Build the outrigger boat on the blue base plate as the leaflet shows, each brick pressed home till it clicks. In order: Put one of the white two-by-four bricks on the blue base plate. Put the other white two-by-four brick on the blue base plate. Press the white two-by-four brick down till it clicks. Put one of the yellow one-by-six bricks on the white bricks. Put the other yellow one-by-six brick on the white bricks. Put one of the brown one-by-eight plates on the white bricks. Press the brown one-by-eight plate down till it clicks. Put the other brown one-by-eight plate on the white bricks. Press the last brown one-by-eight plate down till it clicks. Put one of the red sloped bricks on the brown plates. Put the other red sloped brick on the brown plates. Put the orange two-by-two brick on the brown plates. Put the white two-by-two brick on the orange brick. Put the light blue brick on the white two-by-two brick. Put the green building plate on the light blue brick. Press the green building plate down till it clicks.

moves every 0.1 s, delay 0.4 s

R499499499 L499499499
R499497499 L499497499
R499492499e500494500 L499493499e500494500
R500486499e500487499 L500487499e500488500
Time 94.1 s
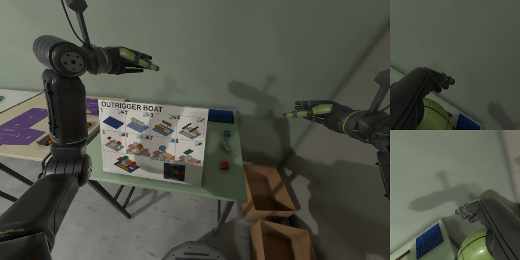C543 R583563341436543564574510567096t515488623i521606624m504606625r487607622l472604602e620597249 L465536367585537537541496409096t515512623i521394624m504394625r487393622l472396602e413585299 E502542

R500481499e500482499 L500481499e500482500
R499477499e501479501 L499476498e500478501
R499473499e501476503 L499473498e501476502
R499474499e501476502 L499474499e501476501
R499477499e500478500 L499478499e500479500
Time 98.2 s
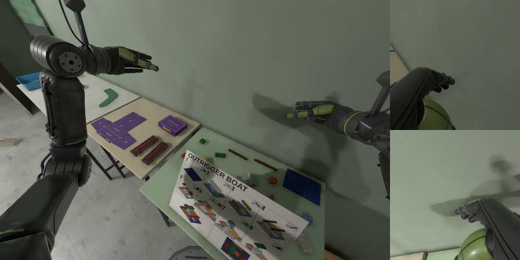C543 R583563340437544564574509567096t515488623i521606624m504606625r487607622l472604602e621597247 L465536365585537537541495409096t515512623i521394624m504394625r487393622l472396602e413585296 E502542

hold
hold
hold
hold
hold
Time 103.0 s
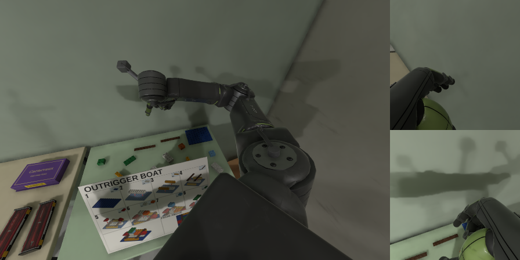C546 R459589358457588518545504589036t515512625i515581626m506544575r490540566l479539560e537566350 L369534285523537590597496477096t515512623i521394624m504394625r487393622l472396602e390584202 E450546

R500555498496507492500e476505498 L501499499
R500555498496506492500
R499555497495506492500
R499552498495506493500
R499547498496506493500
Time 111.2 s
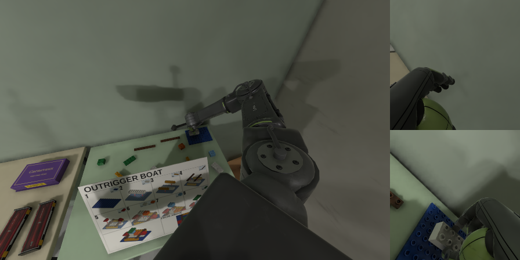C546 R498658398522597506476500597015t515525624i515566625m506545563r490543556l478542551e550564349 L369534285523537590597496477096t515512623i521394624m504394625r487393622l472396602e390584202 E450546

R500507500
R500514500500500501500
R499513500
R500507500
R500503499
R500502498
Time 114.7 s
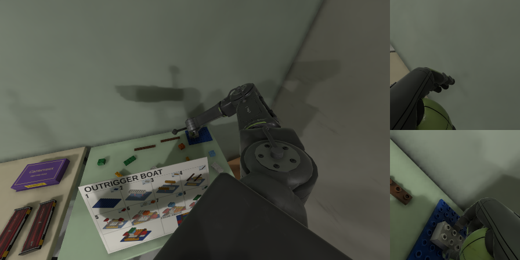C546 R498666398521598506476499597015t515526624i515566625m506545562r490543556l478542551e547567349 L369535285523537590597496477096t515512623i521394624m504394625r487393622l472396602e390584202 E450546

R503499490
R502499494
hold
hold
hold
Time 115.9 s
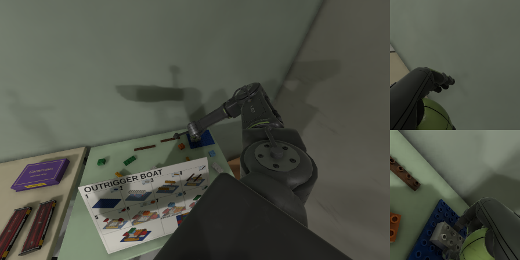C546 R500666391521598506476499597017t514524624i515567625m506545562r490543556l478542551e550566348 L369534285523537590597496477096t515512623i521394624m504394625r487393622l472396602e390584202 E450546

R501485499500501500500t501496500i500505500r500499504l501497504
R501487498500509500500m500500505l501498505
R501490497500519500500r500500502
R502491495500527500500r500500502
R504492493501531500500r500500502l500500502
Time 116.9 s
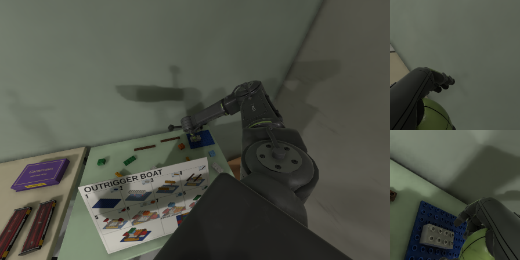C546 R502657388521598497519499598037t515511624i515582625m506543574r490540564l478539559e547565349 L369535285523537590597496477096t515512623i521394624m504394625r487393622l472396602e390584202 E450546

R511495485500532500500e494504500
R511494485501533500500
R512495484500533500500
R512496483500532500500
R512496483500532500500
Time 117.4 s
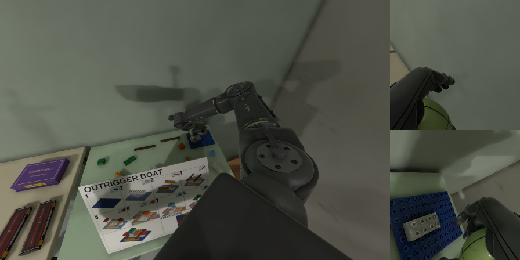C546 R507654381515598484573500568037t515511624i515582625m506543574r490540566l478539560e542566350 L369534285523537590597496477096t515512623i521394624m504394625r487393622l472396602e390584202 E450546

R512496483500532500500
R513496482500533500500
R513497482500533500500
R512498482500533500500
R512498481500532500500
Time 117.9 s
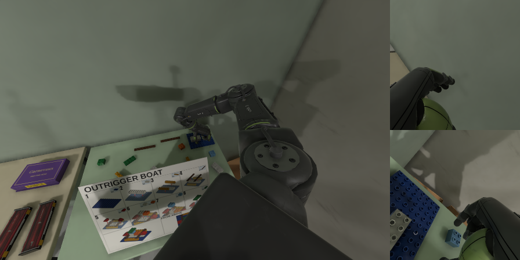C546 R513653372503598478599500513037t515511624i515582625m506543574r490540566l478539560e545568349 L369535285523537590597496477096t515512623i521394624m504394625r487393622l472396602e390584202 E450546

R512498481500532501500
R512498481500533501500
R512498481500533500500
R512499481500532500500
R512499481500532500500
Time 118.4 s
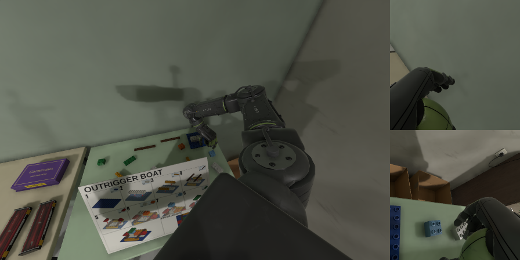C546 R519652361489598481585500447037t515511624i515582625m506543574r490540566l478539560e555567347 L369535285523537590597496477096t515512623i521394624m504394625r487393622l472396602e390584202 E450546

R511499481500533500500
R510500481500533501500
R510500482500533501500
R510500482500532500500
R510501483500532500500
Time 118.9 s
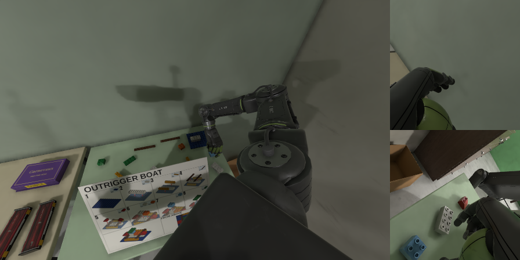C546 R524652353481598490543499410037t515511624i515582625m506543574r490540566l478539560e570563341 L369535285523537590597496477096t515512623i521394624m504394625r487393622l472396602e390584202 E450546

R509502484501532501500
R508503485501533501500e522485483
R506503486500532500500e520488483
R504503489500529500500
R503503492500526501500
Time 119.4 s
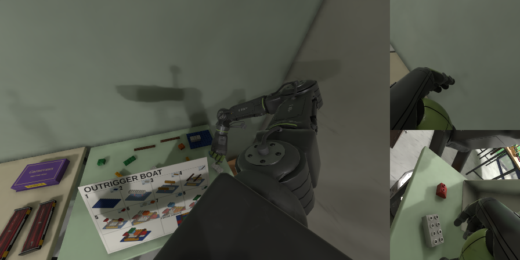C546 R529652345479598504482500402037t515511624i515582625m506543574r490540566l478539560e583554333 L368535285523537590597496477096t515512623i521394624m504394625r487393622l472396602e390584202 E450546

R503504494500521501500
R501502497501515500500
R500500498501507500500
R500499498500502500500
hold
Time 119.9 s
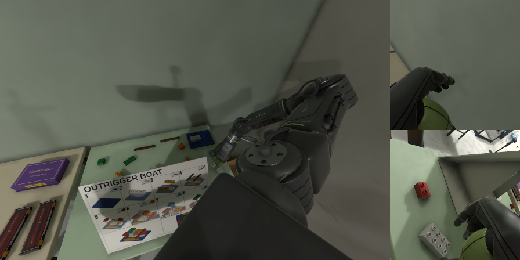C546 R532655340484598514433499426037t515511624i515582625m506543574r490540566l478539560e590549326 L368534285523537590597496477096t515512623i521394624m504394625r487393622l472396602e390584202 E450546

hold
R497509498501499500500t500505500i500495500
R495519498
R496521499i500495500
R498518499t500504500i500495500
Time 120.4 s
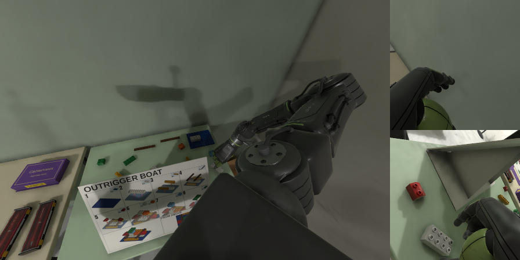C546 R533655340485598516426500433037t515511624i515582625m506543574r490540566l478539560e591548325 L368534285523537590597496477096t515512623i521394624m504394625r487393622l472396602e390584202 E450546

R499512499t500504500i500495500
R500506498i500495500
Rt500504500i500495500
Rt500504500i500495500
R500499499500499500500t500504500i500495500
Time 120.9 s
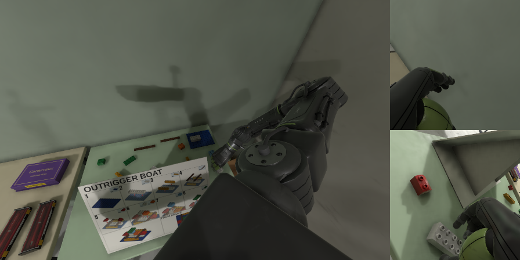C546 R531665340485598516426500433027t515517624i515575625m506543574r490540566l478539560e586554331 L368534285523537590597496477096t515512623i521394624m504394625r487393622l472396602e390584202 E450546

Rt500504500i500495500
Rt499505500i500495500
Rt499500500i500499500
Rt500506499i501494499r500500499l501500499
Rt501512497i502488497m500500497r500500497l501500497
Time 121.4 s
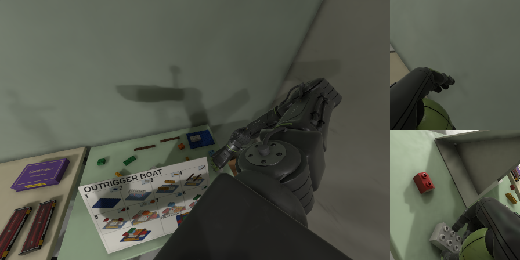C546 R531666340485597516427500432018t515522624i515568625m507543574r490540566l478539560e585554331 L368534285523537590597496477096t515512623i521394624m504394625r487393622l472396602e390584202 E450546

Rt502517496i503484495
R500498499m500500497r500500497l501500497
R500494499t501517496i502483495m500500497r500500497l501500497
R500489499m500500497
R500483499t502518495m500500497r500500497l500500498
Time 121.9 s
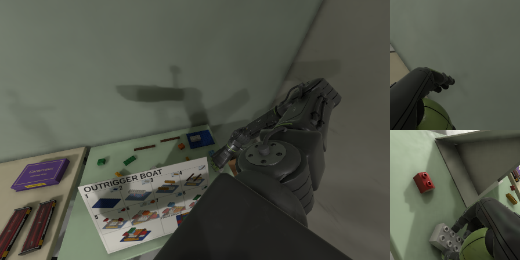C546 R531666340485597516427500432015t515524624i515566625m507543572r490540564l479539558e585554331 L368534285523537590597496477096t515512623i521394624m504394625r487393622l472396602e390584202 E450546

R500480499m500500497r500501497l500500498
R500486499
R500494498t502517496m500500497r500501498l500501498
hold
Rm500501498r500501498
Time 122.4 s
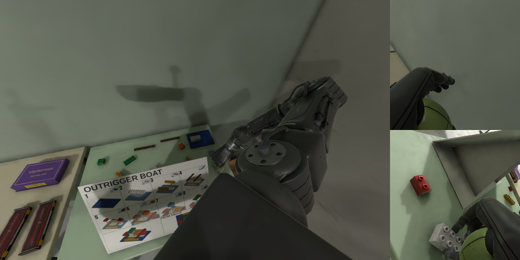C546 R531661340485597516427500432015t515525624i515566625m507544568r490540560l479539554e588551328 L368534285523537590597496477096t515512623i521394624m504394625r487393622l472396602e390584202 E450546

R500498500500502500500
R502495502500508500500m500501498l500501499
R506492506500515501500r499501499
R512490515501522501500
R515490525500528500500e513494484
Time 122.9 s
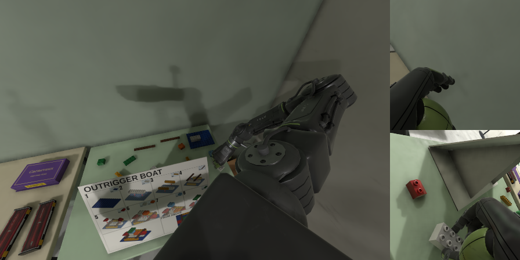C546 R531659340485598516427500432015t516525624i515566625m507544564r490542557l479540552e589550327 L368534285523537590597496477096t515512623i521394624m504394625r487393622l472396602e390584202 E450546

R515491532500531500500
R513493535500531500500
R510494536500530500500
R505495537501530500500
R499496538501531499500
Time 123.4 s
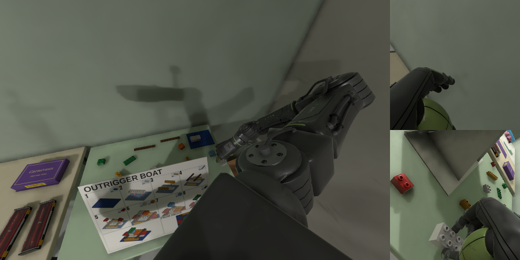C546 R536654349492598520406499465015t516525624i515566625m507545562r490542556l478541551e594546321 L368534285523537590597496477096t515512623i521394624m504394625r487393622l472396602e390584202 E450546

R494497536501531500500
R489498535501530500500
R485498536501530500500
R480500533501531500500
R476501531501531499500
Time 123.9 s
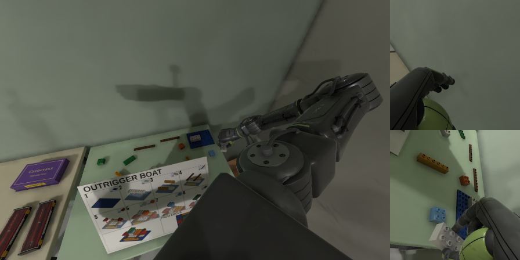C546 R539652370504598521403499523015t516525624i515566625m507545562r490542556l478541551e593547323 L368534285523537590597496477096t515512623i521394624m504394625r487393622l472396602e390584202 E450546

R472502528501530499500
R469503524501530500500
R470504519502528500500
R474505515502524499500
R483505509501519499500
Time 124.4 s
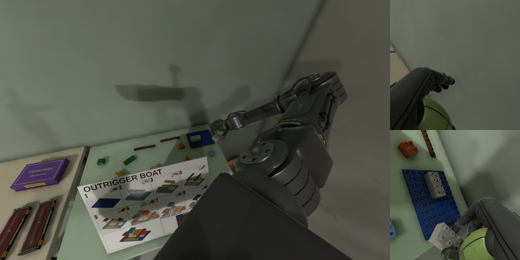C546 R530653389515598515432499573015t516525624i515566625m507545562r490542556l478541551e583554333 L368534285523537590597496477096t515512623i521394624m504394625r487393622l472396602e390584202 E450546

R491504504501514500500
R497502500501507500500
Rt500517496l500501500
hold
hold
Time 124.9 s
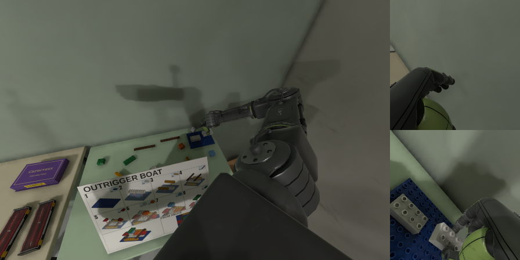C546 R518656397521598507471499596015t516525624i515566625m507545562r490542556l478541551e571567340 L368534285523537590597496477096t515512623i521394624m504394625r487393622l472396602e390584202 E450546

R496501498
R494503498499499501500
R495505498
R498507498499500500500
R498507497
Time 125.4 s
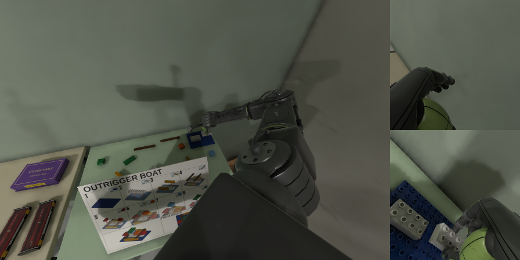C546 R517657397521598507474499597015t515525624i515566625m507545562r490543556l478542551e570568340 L369534285523537590597496477096t515512623i521394624m504394625r487393622l472396602e390584202 E450546

R498506498
R498505499
R499504499
R500503499
R500502499e497499501
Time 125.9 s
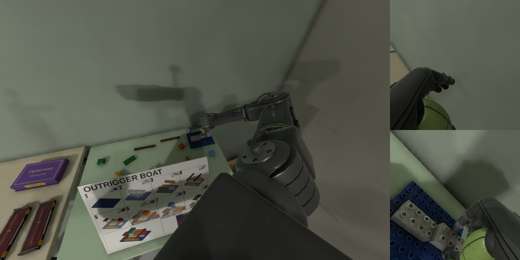C546 R515661396520598505474500597015t515525624i515566625m507545562r490543556l478542551e568570341 L369534285523537590597496477096t515512623i521394624m504394625r487393622l472396602e390584202 E450546

hold
hold
hold
Rt503517496r500501500
R501500498
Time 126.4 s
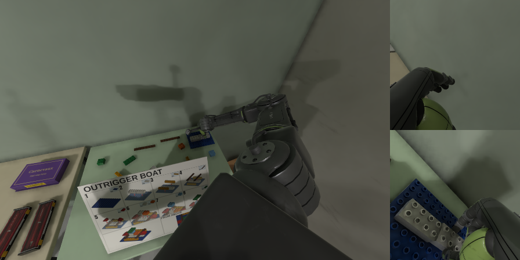C546 R515664396520598505474500597015t514525624i515566625m507545562r490543556l478542551e567571341 L369534285523537590597496477096t515512623i521394624m504394625r487393622l472396602e390584202 E450546

R501500498500501500500
R501500497500502500500
R501500497500502500500
hold
hold
hold
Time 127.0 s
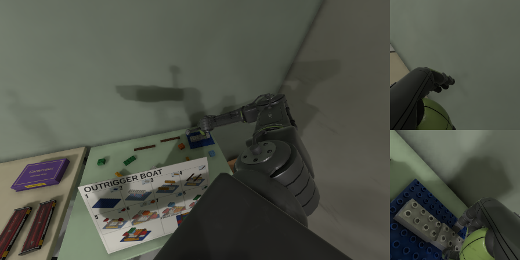C546 R515664396520598505476500597015t515525624i515566625m507545562r490543556l478542551e567571341 L369534285523537590597496477096t515512623i521394624m504394625r487393622l472396602e390584202 E450546

R502500499
R502500500500501500500
hold
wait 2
R502503499t503525492i504476491m500500501
R501506498t504529490i505473489
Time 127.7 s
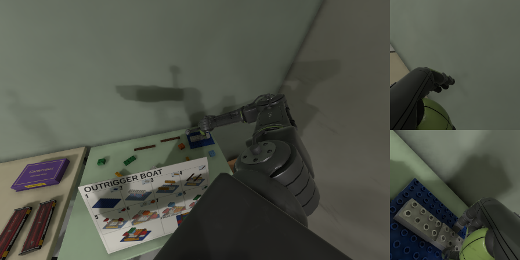C546 R515664396520598505477500597016t515525624i515566625m507545562r490543556l478542551e567571341 L369534285523537590597496477096t515512623i521394624m504394625r487393622l472396602e390584202 E450546

R501508498
R501510498
R500513497i501473489
R500515497
R500514497
hold
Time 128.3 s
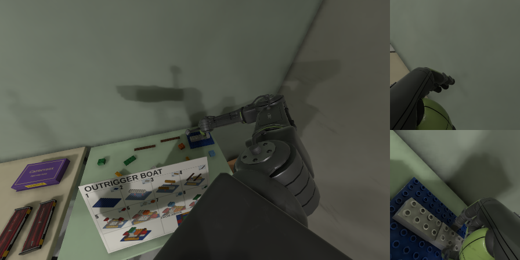C546 R515665397520598506478499597015t517525624i520565625m507545563r490543556l478542551e566572342 L368534285523537590597496477096t515512623i521394624m504394625r487393622l472396602e390584203 E450546

R501512496
hold
R500512496
hold
Rt501522494i499478492
R501509494t500508498i499493498
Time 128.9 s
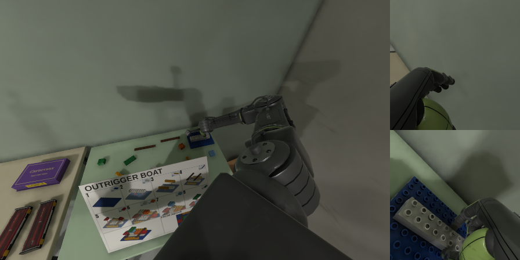C546 R515665397520598506478498598015t516525624i520565625m507545563r490543556l478542551e566573342 L368534285523537590597496477096t515512623i521394624m504394625r487393622l472396602e390584203 E450546

R501506493t501499500i501501500
R502503494t502496500i502502500
R502499494t501494500i501503500
R501492494t500493500i500507500m500499505r500498503l501498503
R501486497t499496500i498507500m500498507r500499503l500499503
R499483502i496505500m500498507r500498506l500499504
R498486507m499500506r500499503
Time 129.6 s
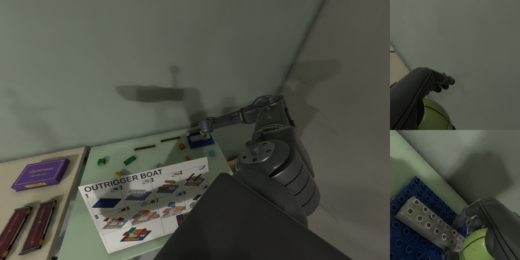C546 R515665395520598506477499597019t516523624i519569625m507545563r490543556l478542551e567572341 L368534285523537590597496477096t515512623i521394624m504394625r487393622l472396602e390584202 E450546

R497492514i498500500r500500502l501498504
R496498518m500501503r500500502
R496502514l501499503
R498505506m500500501r500500502
R500506501r500500502
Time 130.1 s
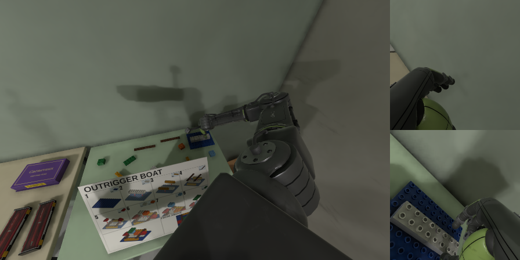C546 R515660397520598505477500597026t515518624i516576625m506543572r490541561l478540556e568570341 L369534285523537590597496477096t515512623i521394624m504394625r487393622l472396602e390584202 E450546

R500507498r500500502
R501507497l500500501
R502510497t501501501r500499501
R502513498r500499501
R503515498t503500501
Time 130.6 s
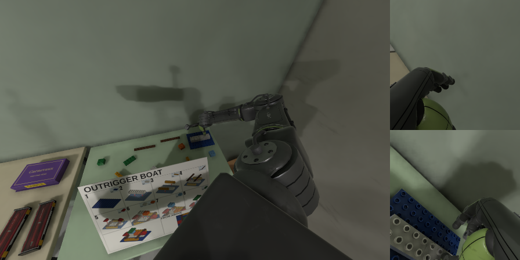C546 R514662402520598505477500597027t514517624i515575625m506543574r490541564l479539559e565573342 L369534285523537590597496477096t515512623i521394624m504394625r487393622l472396602e390584202 E450546

R504515498t505500501
R505513498t507500501
R505505499t508500502
R505494500t509500502
R503483500t508499502
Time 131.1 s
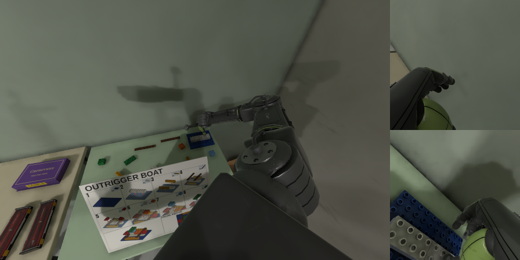C546 R513663403520598504477501597026t510518623i515575625m506543574r490540566l478539560e564574344 L368535285523537590597496477096t515512623i521394624m504394625r487393622l472396602e390584203 E450546

R501475499t503500500
R500481497t498500499
Rt496500499
R500498499
hold
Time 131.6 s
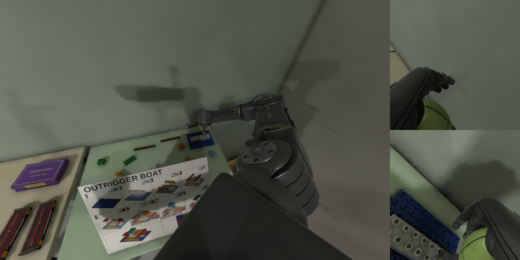C546 R514658402520598504477501597026t519518625i515575625m506543574r490540566l478539560e567570341 L369534285523538590597496477096t515512623i521394624m504394625r487393622l472396602e390584201 E450546

Rt499500500
hold
R498496497500496500500t500503500i500498500
R493492495500489502500t500509499i500492499m500500498r500500498l501500498
R484490491499482503500t500504500i500497500m500501500r500500499l501500500
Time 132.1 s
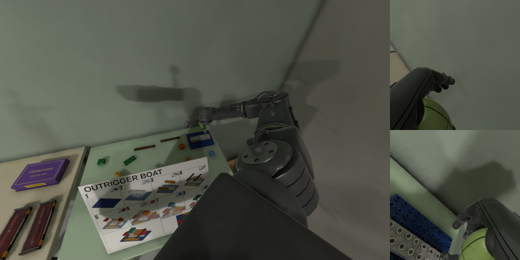C546 R514655402520598505477500597026t516518625i515575625m506543574r490540566l478539560e568569341 L369534285523537590597496477096t515512623i521394624m504394625r487393622l472396602e390584202 E450546

R473490484498476504500t500498500i500501500m500500501r500500501
R467490477497472504500m500500501r500500501l500500501
R467492472497470504500
R469494468497470504500
R474496464496471504500
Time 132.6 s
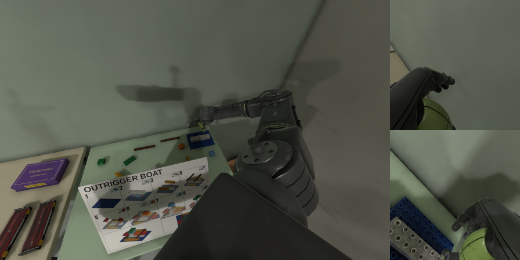C546 R509653399516598508458500591018t515524624i516571625m506544573r490540565l479539559e570567341 L369534285523537590597496477096t515512623i521394624m504394625r487393622l472396602e390584202 E450546

R480497461495471503500
R486498460495470503500
R492499457495470502500
R498501456495470502500
R503502455494470501500
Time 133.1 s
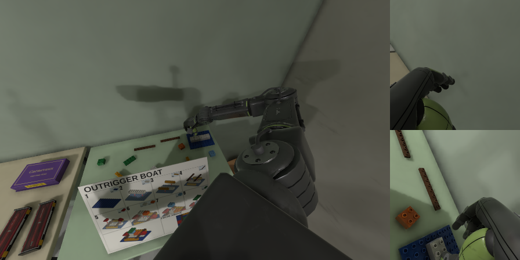C546 R492650383505600508416500554024t515520624i516574625m506543574r490540566l479539560e571565340 L369534285523537590597496477096t515512623i521394624m504394625r487393622l472396602e390584202 E450546

R509503455494470500500
R512505458495471500500
R514507465495474500500
R513507474496478499500
R508507485497483499500e493503504
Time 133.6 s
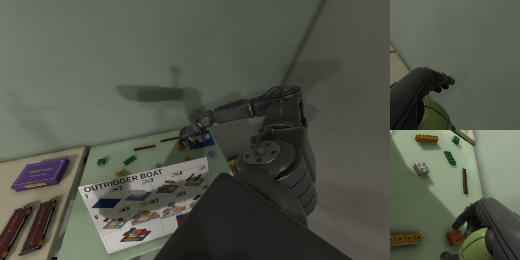C546 R489650360500600500400500501024t515519624i516574625m506543574r490540566l479539560e574563339 L369534285523537590597496477096t515512623i521394624m504394625r487393622l472396602e390584202 E450546

R504505493498489500500
R502501497499495500500
hold
hold
hold
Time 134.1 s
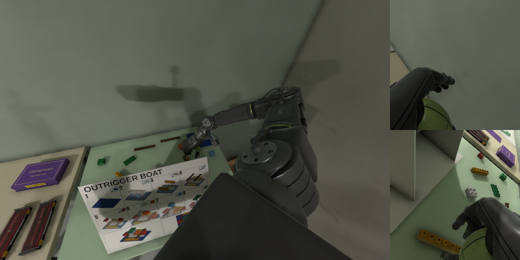C546 R495654346502600494408499462024t515519624i516574625m506543574r490540566l479539560e572564340 L369534285523537590597496477096t515512623i521394624m504394625r487393622l472396602e390584202 E450546

R497510499500498500500t500506500i500496500
R494520499500497500500
R495523499t500506500
R497519500501499500500t499505500i499496500
R500512499
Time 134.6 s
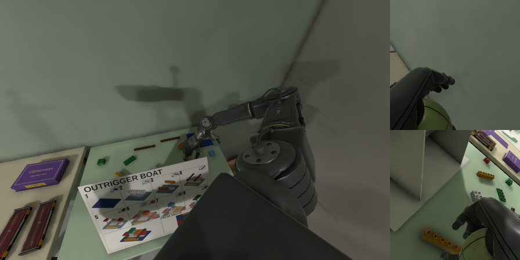C546 R495655346502600493409499459024t515520624i516574625m506543574r490540566l479539560e571566340 L369534285523537590597496477096t515512623i521394624m504394625r487393622l472396602e390584202 E450546

R500505499t500504500i500496500
R500501499t500504500i500496500
Rt500504500i500496500
Rt500504500i500496500
Rt500504500i500496500
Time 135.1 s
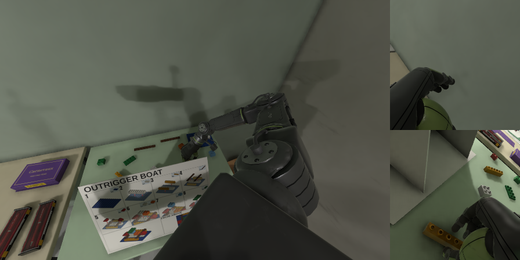C546 R494666346502600493410499456013t515528624i515568625m506543574r490540566l479539560e567571341 L369534285523537590597496477096t515512623i521394624m504394625r487393622l472396602e390584202 E450546

Rt500504500i500495500
Rt500504500i500495500
Rt500502499i500498499
Rt501507498i501494498m500500499r500500499l500500499
Rt501511496i502490496m500500497r500500497l501500497
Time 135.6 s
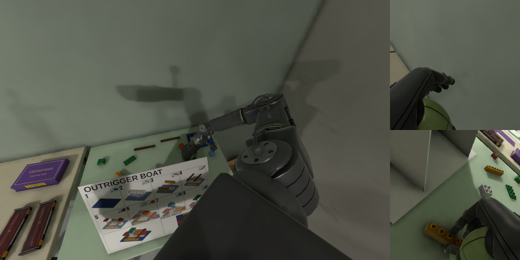C546 R493666346502600493410499456004t515534625i515563626m506543574r490540566l479539560e567571341 L369534285523537590597496477096t515512623i521394624m504394625r487393622l472396602e390584202 E450546

Rt501512496i502489496
R500495498t501512496i502488496m500500497r500500497l501501497
R500489498m500500497r500500497l501500497
R500482499m500500497
R500479499m500500497r500500497l500500498
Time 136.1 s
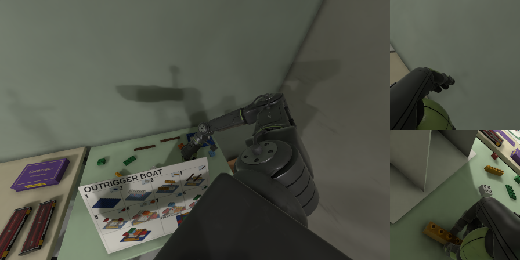C546 R493666346502600493410499457002t515535624i516561625m506544572r490540564l479539557e567571341 L369534285523537590597496477096t515512623i521394624m504394625r487393622l472396602e390584202 E450546

R500485499
Rm500500497r500501497l500500498
hold
Rm500500497r500501498l500501498
R501498500500501500500
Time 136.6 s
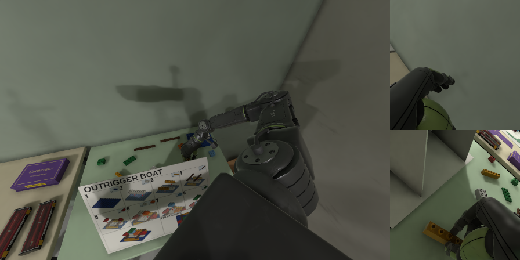C546 R493659346502600494410499456002t515535624i516561625m506544568r490540560l479539554e569567341 L369534285523537590597496477096t515512623i521394624m504394625r487393622l472396602e390584202 E450546

R501492503500507500500
R502485507500514500500m500501498r499501499l500501499
R504480516500522500500
R506478527501528500500
R507480534501530500500r500502499l500501500
